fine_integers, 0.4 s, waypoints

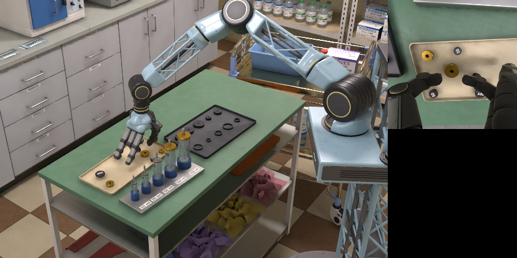R 803 -191 41, 0 0 -100, 60 80 0, 41, tips 0 -34 158, 30 115 165, 0 31 160, -30 121 160. Camera 464 1643 1300, 6 -84 -53, -100 -7 0
80285,-19068,4111,-9957,-29786,2,4131,0,-3362,15763,3034,11531,16492,0,3098,16024,-3034,12122,16010

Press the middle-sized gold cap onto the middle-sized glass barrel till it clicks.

80081,-18962,1483,-9976,-29781,-1,4141,0,-3290,15745,3034,12429,15741,0,3087,16030,-3034,12563,15578
